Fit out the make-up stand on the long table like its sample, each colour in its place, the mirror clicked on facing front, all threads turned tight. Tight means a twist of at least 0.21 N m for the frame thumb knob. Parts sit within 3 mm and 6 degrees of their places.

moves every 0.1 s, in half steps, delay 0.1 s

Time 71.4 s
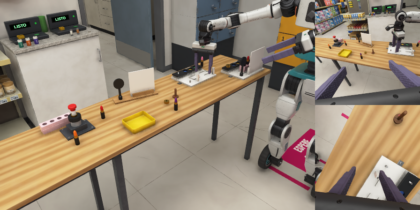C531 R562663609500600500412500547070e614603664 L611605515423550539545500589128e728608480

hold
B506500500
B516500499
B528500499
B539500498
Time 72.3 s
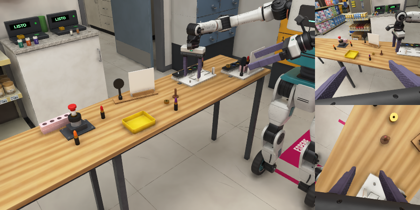C531 R542663593500600500412500547070e596603649 L590605498423550540546500589128e709608465

B563500497
B562500497
B558500498
B552499498
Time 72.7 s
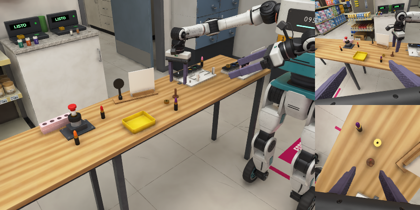C531 R521663576500600500412500548070e576603632 L568605481423550540547500588128e687608446

B544499498
R501498502 B534500499
B523501499
B512500499
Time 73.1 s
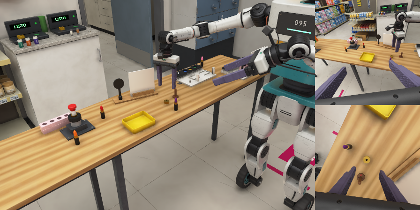C531 R506663565501600500413501549070e560603619 L553605470424550541547500588128e671608433

hold
hold
hold
hold
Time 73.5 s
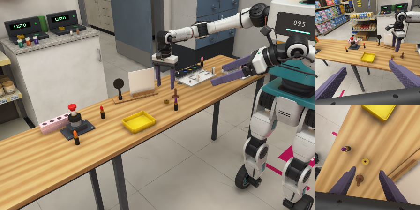C531 R505663565500600500413500549070e558603618 L552605470424550541547500588128e668608432

hold
hold
hold
R502516494500500500497
R501532488500498500492
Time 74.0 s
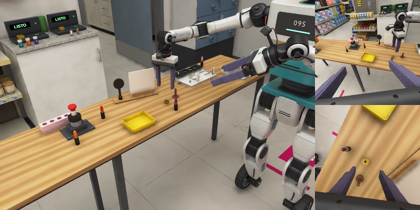C531 R505663565500600500413500549070e558603618 L552605469424550541547500588128e668608431

R502544486
R502548484500498500490
R502542486
R501532490
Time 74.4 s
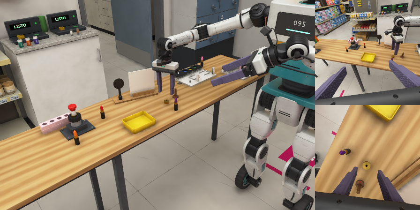C531 R506672561501600500412501548060e558606615 L552605469424550541547500588128e668608431

R500516494
R501504498
hold
R500500500
R500502500500498500500
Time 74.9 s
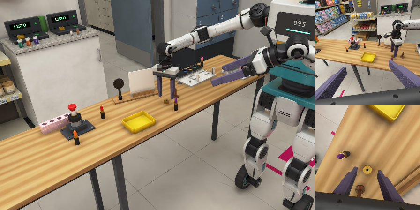C531 R506676560500600500412500547060e558608614 L552605469424550541547500588128e668608431

R500518500
R500534500
R500540500
R500536500
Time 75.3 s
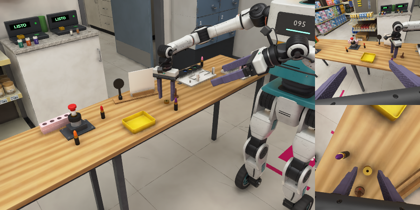C531 R506680560500600500412501547060e559609613 L552605469424550541547500588128e668608431

R502520499
R500506500
hold
hold
